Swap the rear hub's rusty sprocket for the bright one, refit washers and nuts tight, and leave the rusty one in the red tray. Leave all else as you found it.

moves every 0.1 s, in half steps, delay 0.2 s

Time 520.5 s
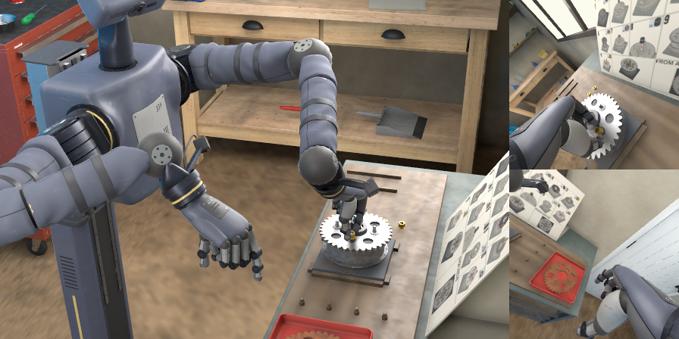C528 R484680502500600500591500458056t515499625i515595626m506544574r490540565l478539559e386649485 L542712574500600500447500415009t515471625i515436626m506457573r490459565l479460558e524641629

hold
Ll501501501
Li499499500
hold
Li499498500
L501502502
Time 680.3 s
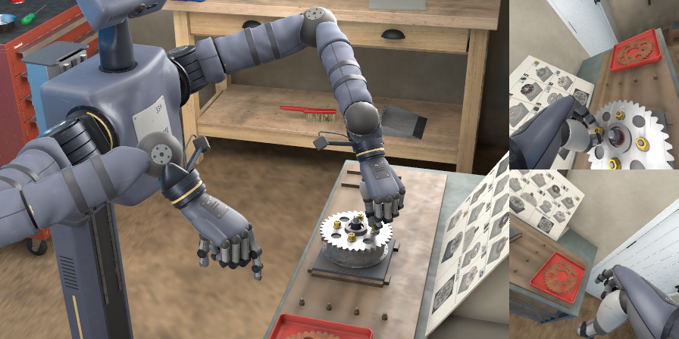C528 R483680502501600500591499458056t515499625i515595626m506544574r490540565l478539559e387649485 L555713580500600500476500597002t515466625i516441626m506457574r490460566l478460559e533643678

L500500500500580500500t501485495m500500497r500500497
L500500500500592500500m500500497r500500497l501500498
L500500500500602500500m500500497l500500498e505532413
L502500499500608500500m500500497r500500497l500500498
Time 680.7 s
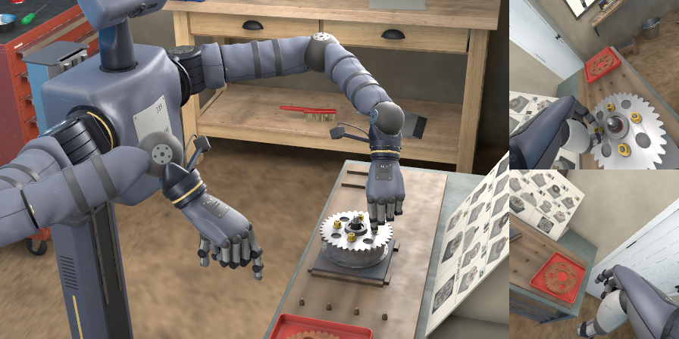C528 R484680502500600500591499458056t515499625i515595626m506544574r490540565l478539559e387649485 L555713581500600501531499595000t515464624i516441625m507456570r490460562l479460556e535657672

L502500499500608500500
L500500500500608500500i502515495m500500497r500499497l500499498
L500500500501604497500
L499500498501588497500m500500497r500499498l500499498
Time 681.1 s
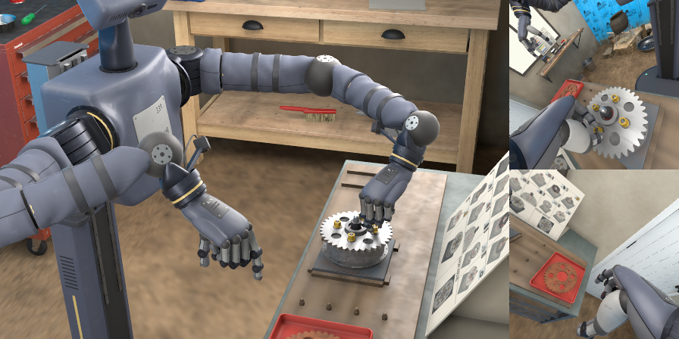C528 R484680502500600500591500458056t515499625i515595626m506544574r490540565l478539559e387649485 L555714581499600499590501544000t515464624i516441625m507456567r490460559l479460554e533661647

L499498498504566498500
L500498500504536498500
Li502513495m500499498r500499499l500500499
hold
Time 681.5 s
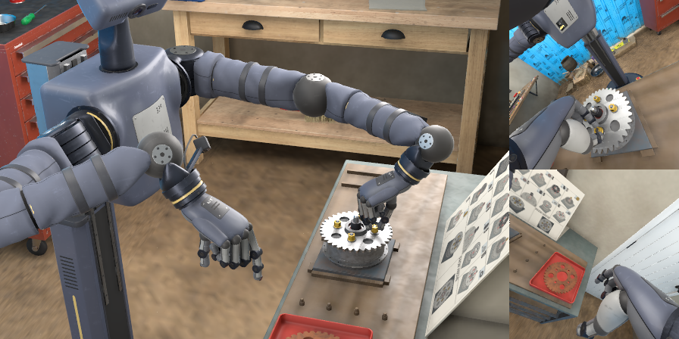C528 R484680502500600500591500458056t515499625i515595626m506544574r490540565l478539559e387649485 L555713580498600499599502486001t517465625i516443625m507456564r490459557l478458552e525661627

hold
hold
L501496502t499489497i501509497
L501494502501496497500t500497499i501503499
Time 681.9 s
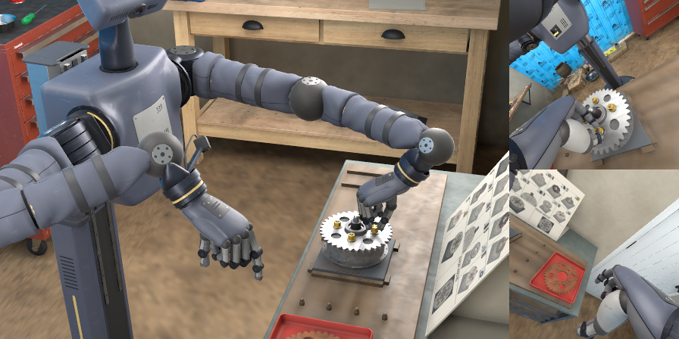C528 R484680502500600500591500458056t515499625i515595626m506544574r490540565l478539559e387649485 L555713580499600500599501486001t517465625i516443625m507455562r490458556l478458551e525661627

L501494502499476498500t500501500i500499500e523490538
L501496502499450498500t501502500i500498500
L501498502500426500500t500503500i499497500
L501500502498408501500t500505500i499496500m500500501r500500501l500500501e541498622
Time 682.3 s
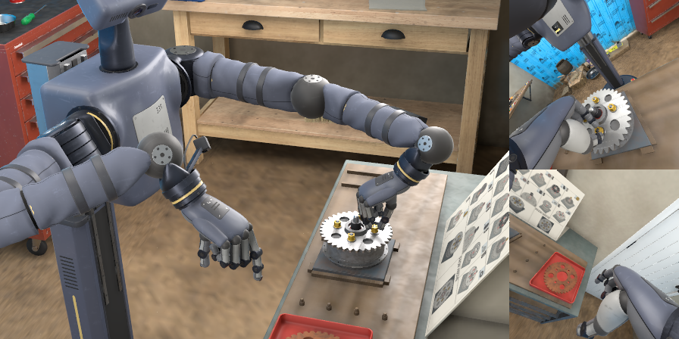C528 R484680502500600500591500458056t515499625i515595626m506544574r490540565l478539559e387649485 L555713580500600500600500498004t516466625i516440626m507455562r490458556l478458551e529660635

L501500502498398501500t499504500m500500502r500502503
L499498503498396501500t499502500m500501507r500502506l501502505
L500496500497398499500m500501504r500501504l501501503e511486613
L500498500497400499500m499501507r500500503l501502505
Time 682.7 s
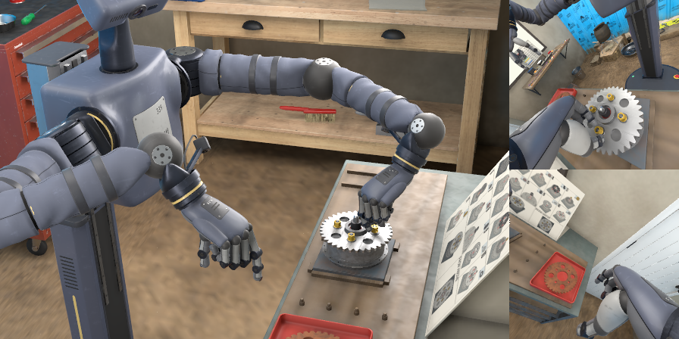C528 R484680502500600500591500458056t515499625i515595626m506544574r490540565l478539559e387650485 L555713581500600501572499569010t516471625i515436626m507456565r490460559l478459553e535659661

L497500499498406501500m499500505r500500502l500501504e495460576
L497500499498412501500m500500505r500500502l500501504
L500498500497420499500m500500502r500500502e490432533
L500498500497430499500m500500502r500500502
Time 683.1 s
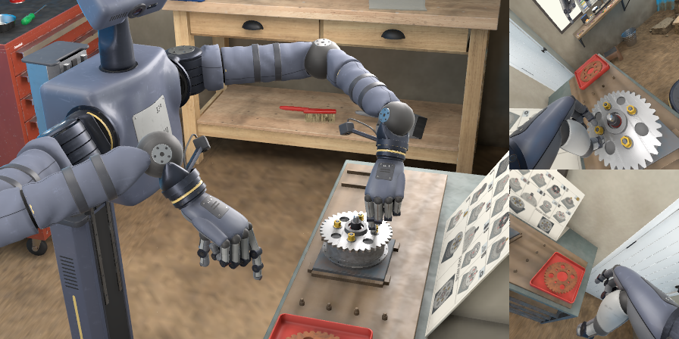C528 R484680502500600500591500458056t515499625i515595626m506544574r490540565l478539559e387649485 L555713581500600501518499598010t516471625i515436626m506457572r490460563l478461558e534651677

L500498500498442501500r500500502
L497500499498458501500e491452489
L500500500500474500500
L500500500
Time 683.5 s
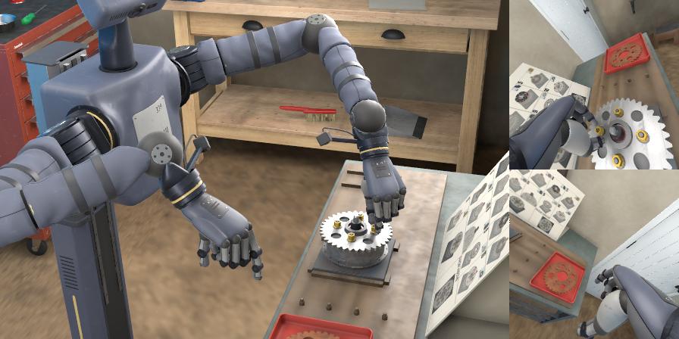C528 R484680502500600500591500458056t515499625i515595626m506544574r490540565l478539559e387649485 L555712581500600500470500595010t516471625i515436626m506457574r490460565l478461559e532638678

hold
hold
L500502500t500494500i501506500
L500506500
Lt500494500i501507500
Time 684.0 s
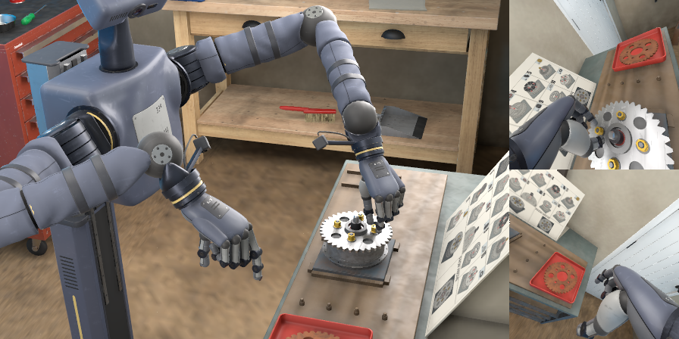C528 R484680502500600500591500458056t515499625i515595626m506544574r490540565l478539559e387649485 L555713581500600500463500593010t516471625i515436626m506457574r490460566l478461559e532636677

L500502500500506500500t499494500i500502500
L500500500500528500500t500496498i501505498e507534510
L501502502500550500500t500490496i501510496m500500498r500500498l501500498
L501502502500564500500t501485494i502515494m500500497r500500497
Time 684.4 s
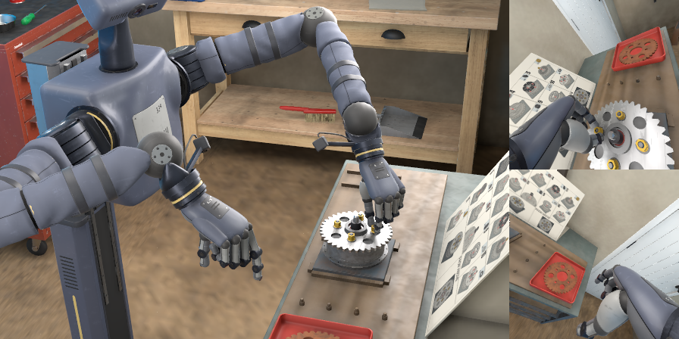C528 R483680502500600500591499458056t515499625i515595626m506544574r490540565l478539559e387649485 L555713580500600500472500596002t515466625i516441626m506457574r490460566l478461559e533640678

L500500500500572500500i502516495m500500497l501499497
L500500500500578500500m500500497r500500497
L500500500500590500500m500500497r500500497l501500498e507548445
L500500500500602500500i503515494m500500497l500500498
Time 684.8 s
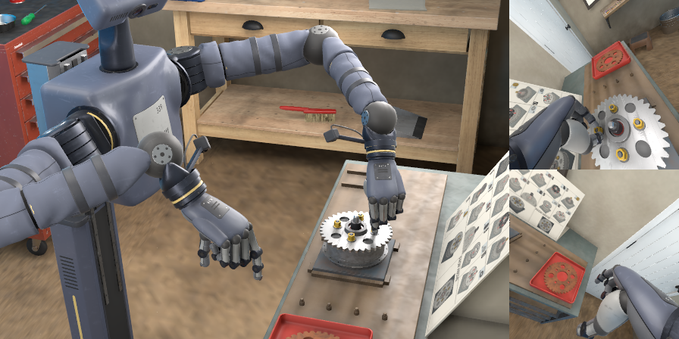C528 R484680502500600500591500458056t515499625i515595626m506544574r490540565l478539559e387649485 L555713581500600500516500599001t515465624i516442626m506456571r490460563l479461557e535653676

L502500499500608500500m500500497r500500497l500500498e498520392
L502500499500608500500
L500500500502608499500m500500497r500499497l500499498
L500500500502604499500
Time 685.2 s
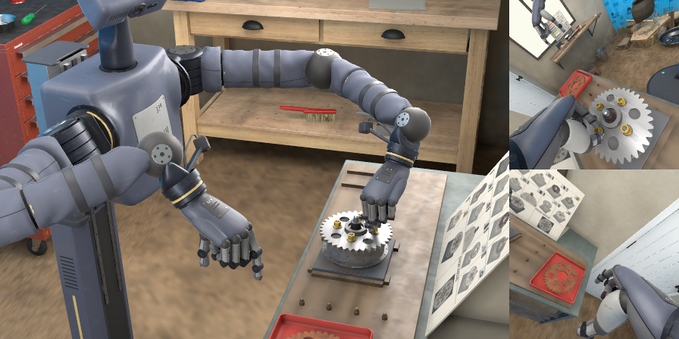C528 R484681502500600500591500458056t515499625i515595626m506544574r490540565l478539559e387650485 L555713581500600500579500561001t515465624i516442626m506456568r490460560l479460554e534659654

L500500500501588497500m500500497l500499498
L500498500503566497500r499499499
L501498502504536498500
Li502513495m500499498r499499499l500499499
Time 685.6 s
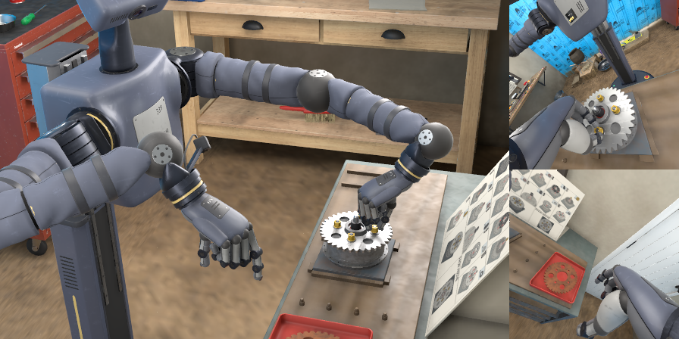C528 R484680502500600500591500458056t515499625i515595626m506544574r490540565l478539559e387650485 L555713580499600499600501496001t516465624i517443625m506456565r490459557l478459552e526661630

hold
hold
L501496502t500489497i501509497r500499500
L501494502501496497500t500497499i500503499m500500501r500499500
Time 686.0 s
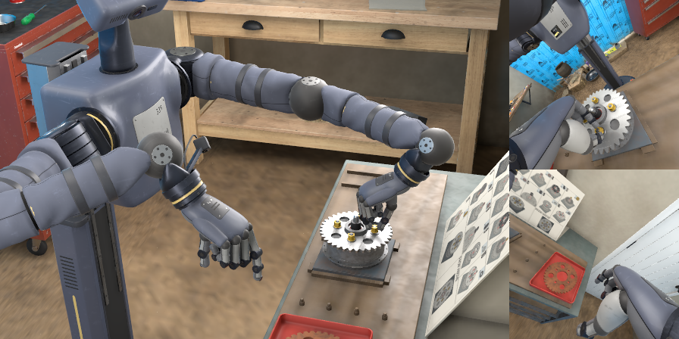C528 R484680502500600500591500458056t515499625i515595626m506544574r490540565l478539559e387650485 L555713580499600500599501486001t516465624i516443625m506455562r490458556l478458551e525661627

L501494502501476497500t500501500i500499500r500501500e520488542
L501496502499452498500t500502500i500498500r500501500
L501498502499426498500t500503500i500497500
L501500502500406500500t501504500i500497500e541496622
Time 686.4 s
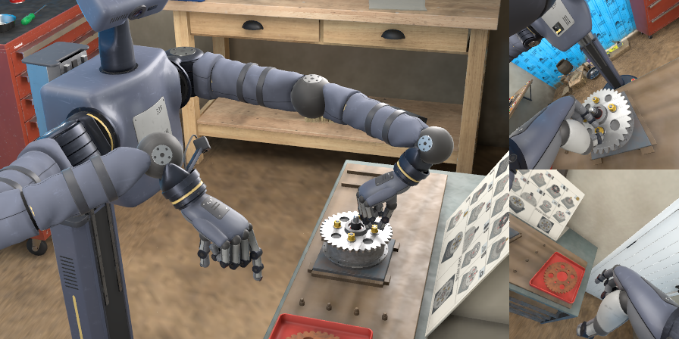C528 R484680502500600500591500458056t515499625i515595626m506544574r490540565l478539559e387650485 L555713580500600501600500498004t516466625i516441626m507455563r490458556l478458551e529659635

L501498502498398501500
L500498500497398499500t500502500
L500498500497398499500e508486616
L500498500496398500500r500500501l500501501e501470600
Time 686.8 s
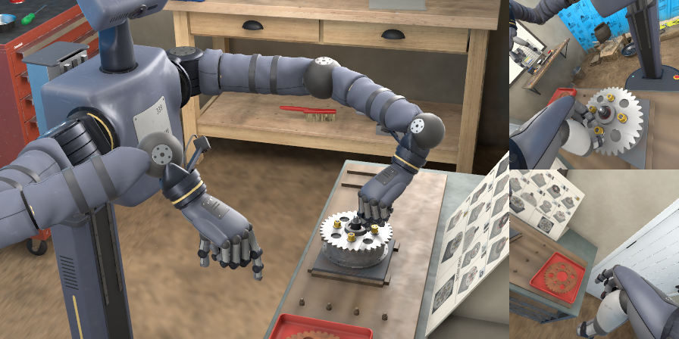C528 R484680502500600500591500458056t515499625i515595626m506544574r490540565l478539559e387650485 L555713581501600502579499562009t517470625i516437626m507455563r490459556l478458551e535658661

L500498500496404500500i499499500m500500502r500501504l501502503
L497498499498412501500t499500500m500503505l501503504e491444551
L499498498498420501500m500501507r500501507l501501505e489424524
L499498498497428499500m500500504
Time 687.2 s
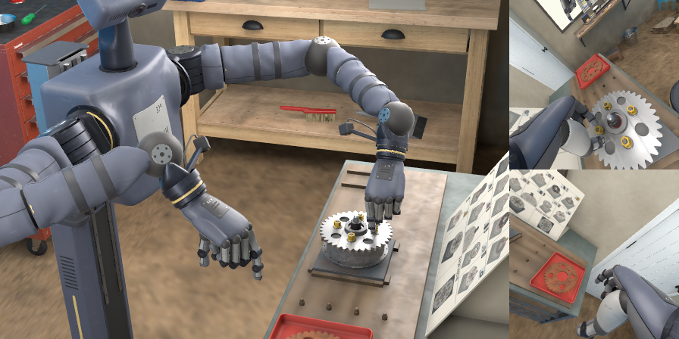C528 R484680502500600500591500458056t515499625i515595626m506544574r490540565l478539559e387649485 L555713581500600501517499599010t516471625i516437626m507455564r490459559l478460553e534650677

L498498501497442499500m500500502r500500504l500500503
L498500501500460500500m500500502r500500502
L500500500500476500500r500500502l500500502
Lm500500502
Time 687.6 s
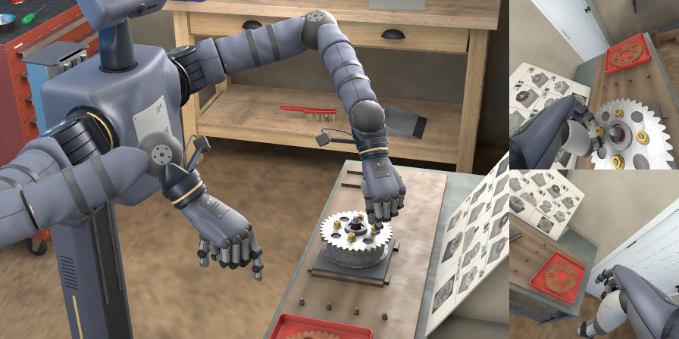C528 R484680502500600500591500458056t515499625i515595626m506544574r490540565l478539559e387649485 L555712581500600500470500595009t515471625i515436626m507457570r490460565l479461558e532636677

Lm500500502
Lm500500502
Lm499500502
L500502500t500495500i501506500m499499502
L500506500
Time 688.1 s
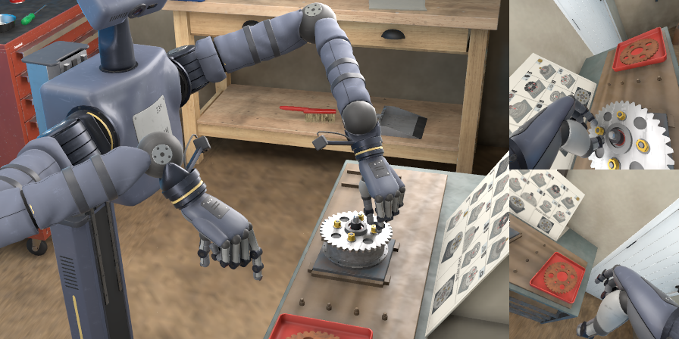C528 R484680502500600500591500458056t515499625i515595626m506544574r490540565l478539559e387649485 L555713581500600500463500593009t515471625i515436626m507457573r490460566l478461559e531634676

L500506500501502502500t500495500i501506500
Lt500495500i500501500
L500500500500514500500t500498499i500504499
L498500501500538500500t500493498i501509497m500500498r500500498l501500499e510554519
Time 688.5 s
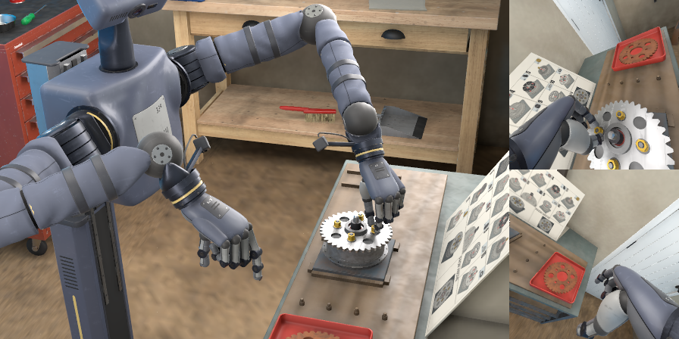C528 R484680502500600500591500458056t515499625i515595626m506544574r490540565l478539559e387649485 L555713581500600500464500593003t516466625i516441626m506456574r490460566l478461559e532635676

L500502500500556500500t501488496i502515495m500500497r500500497l501500497
L501502502500568500500t501485495i503516494
L501500502500576500500m500500497r500500497
L501500502500586500500m500500497r500500497l500500498
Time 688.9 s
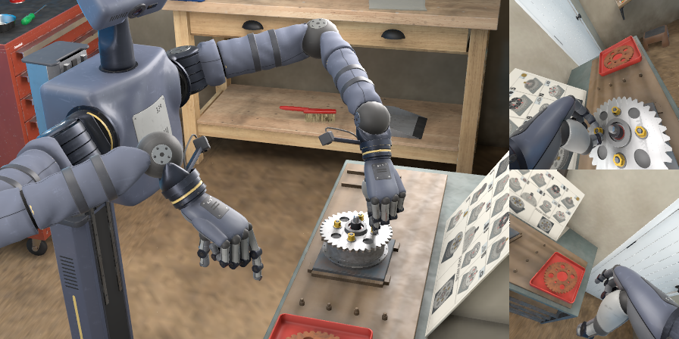C528 R484680502500600500591500458056t515499625i515595626m506544574r490540565l478539559e387649485 L555713580500600501501499600001t515465624i516442626m506456572r490460564l479461557e534648678

L501500502500598500500m500500497l500500498
L503500501500606500500m500500497r500500497l500499498e501530404
L502500499500608500500
L500500500500608500500m501500497r500499497l500499498
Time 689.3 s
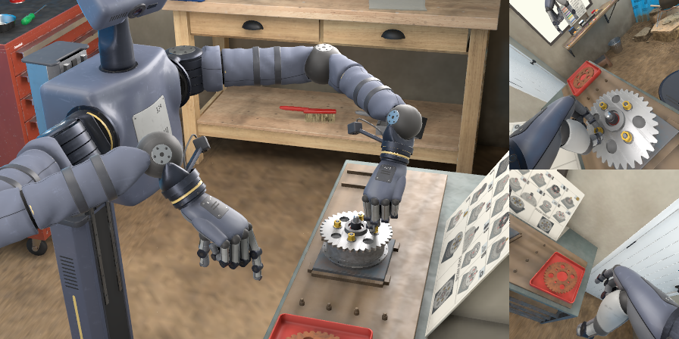C528 R484680502500600500591500458056t515499625i515595626m506544574r490540565l478539559e387650485 L555713581500600500573500569001t515465624i517442626m506456568r490460560l479460554e535659664

L500500500502608499500e467498360
L500500500501596497500m500500497r500499498l500499498
L500498500501578497500
L500498500504550498500t502486495m500500497r500499499l500499498
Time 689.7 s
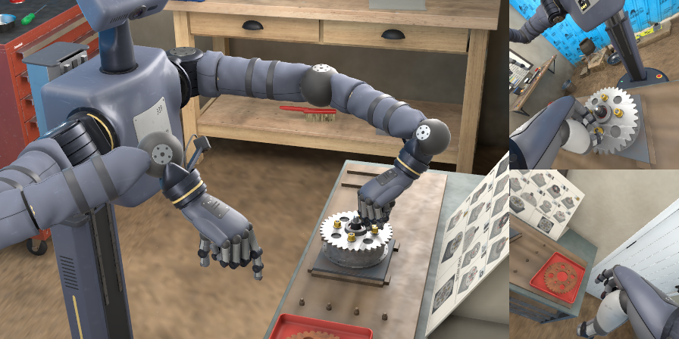C528 R484680502500600500591500458056t515499625i515595626m506544574r490540565l478539559e387650485 L555713581499600499600501509001t515465624i517442626m507456566r490459558l478459552e530660637

L501500502504522498500
L501500502
Lt499485495m500499499r499499499
Lt499486495i502513495m500499500
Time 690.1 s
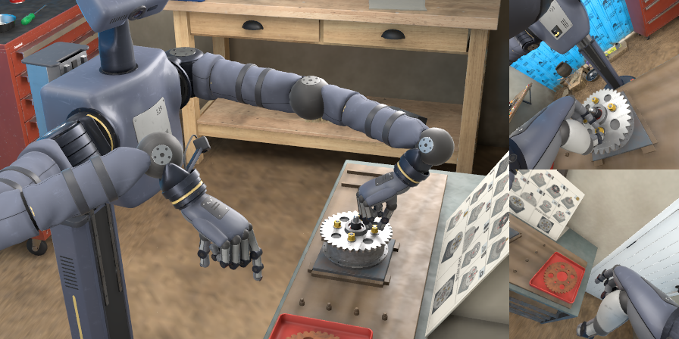C528 R484680502500600500591500458056t515499625i515595626m506544574r490540565l478539559e387650485 L555713580499600500599501486001t517466624i517443625m507456563r490458557l478458551e525660627

L501498502t500493498i501506498r500499500
L501496502t501500500i500499500m500501500r501501501
L503494501499486498500t500502500i500498500m500501500
L501494502499462498500t500503500i500497500
